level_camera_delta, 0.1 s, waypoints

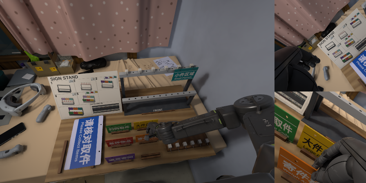R 66 684 264, -19 97 -17, -14 14 98, 0, tips 13 35 105, 20 45 105, 6 45 105, -9 34 55, -18 33 50. L -411 240 81, 0 100 0, 14 0 -99, 81, tips 13 10 103, 18 -89 104, 3 -90 105, -11 -90 102, -24 -88 86. Base. Head -8 50. Camera 822, 0 77 64, 100 0 0

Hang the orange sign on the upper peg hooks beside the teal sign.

R499472504500500500500t502516494i498493497m499493496r500500498l500500499 L501500500500500500500 B501500500 E502500
